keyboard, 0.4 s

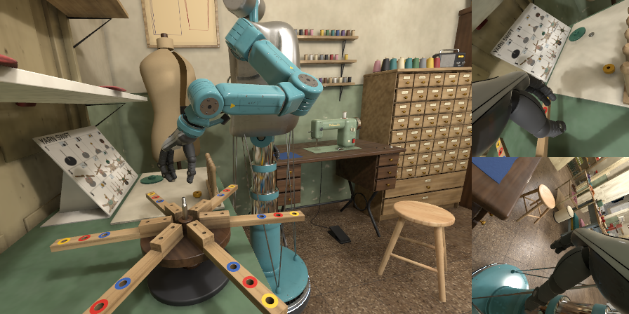R 174 329 1288, -9 96 -27, 98 4 -18, 96, tips 15 -12 123, 21 106 124, 4 106 125. L -155 180 552, -1 100 1, 91 1 -42, 42, tips 15 -18 124, 24 -75 125, 6 -75 125. Base. Camera 329, -1 24 97, 100 5 0

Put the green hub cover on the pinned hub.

L> a51 w83 e2
